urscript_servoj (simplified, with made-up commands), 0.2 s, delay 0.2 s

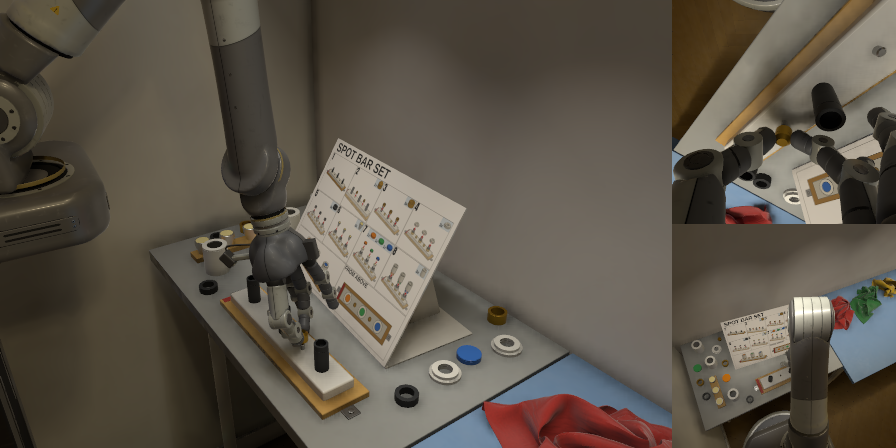R joints 14 39 -9 137 39 -9 -100, 407 -189 74, 11 -23 -97, 71 70 -9, 14, tips 0 -21 175, 30 95 177, 0 17 177, -30 94 177. Torso joints 869. Camera 76 -922 664, 43 78 -45, 87 -49 -2
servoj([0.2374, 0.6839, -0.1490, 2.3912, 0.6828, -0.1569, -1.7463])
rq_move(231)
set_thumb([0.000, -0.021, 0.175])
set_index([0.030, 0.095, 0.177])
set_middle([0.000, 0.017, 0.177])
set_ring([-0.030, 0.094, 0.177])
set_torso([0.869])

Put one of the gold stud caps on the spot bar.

servoj([0.2279, 0.7084, -0.1462, 2.3859, 0.6913, -0.1814, -1.7284])
rq_move(255)
set_thumb([0.000, -0.015, 0.173])
set_index([0.030, 0.094, 0.177])
set_middle([0.000, 0.008, 0.174])
